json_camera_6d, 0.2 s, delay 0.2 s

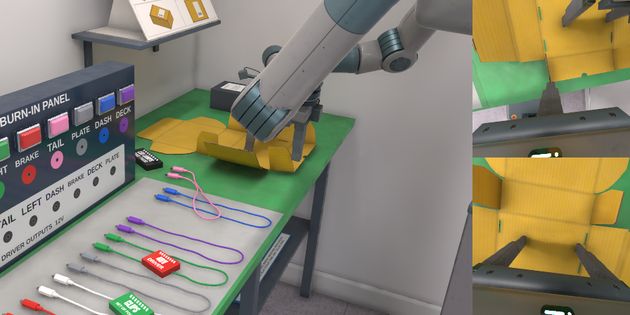R 61 -46 1632, -19 87 45, 38 -35 85, 127. L 160 -5 1440, -6 82 57, 39 -50 77, 0. Base. Camera 629, 7 -91 -40
{"right": {"position": [0.061, -0.046, 1.632], "rotation": [-0.903, -0.335, 0.269, 0.385, -0.352, 0.854], "gripper": 0.127}, "left": {"position": [0.160, -0.005, 1.440], "rotation": [-0.917, -0.269, 0.295, 0.395, -0.502, 0.769], "gripper": 0.000}, "base": [0.000, 0.000, 0.000]}

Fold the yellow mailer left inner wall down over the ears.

{"right": {"position": [0.062, -0.031, 1.639], "rotation": [-0.902, -0.338, 0.268, 0.392, -0.384, 0.836], "gripper": 0.128}, "left": {"position": [0.113, -0.037, 1.448], "rotation": [-0.917, -0.272, 0.291, 0.393, -0.500, 0.772], "gripper": 0.000}, "base": [0.000, 0.000, 0.000]}
